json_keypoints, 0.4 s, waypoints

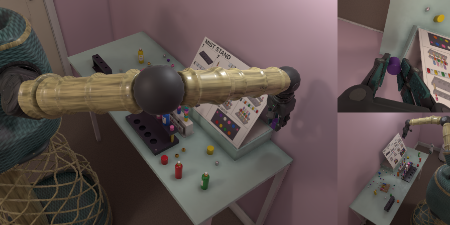R 810 -641 1028, 21 5 -98, -2 100 4, 28. Base. Camera 25 -1104 1901, 39 59 -71, 83 -55 0
{"arm": {"points": [785.7, -646.6, 1145.2, 811.0, -664.9, 1026.8, 809.9, -616.7, 1028.9]}, "base": [0.0, 0.0, 0.000]}

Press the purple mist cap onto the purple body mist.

{"arm": {"points": [686.0, -578.8, 1149.6, 710.2, -580.2, 1031.7, 707.2, -560.4, 1032.5]}, "base": [0.1, 0.0, 0.000]}
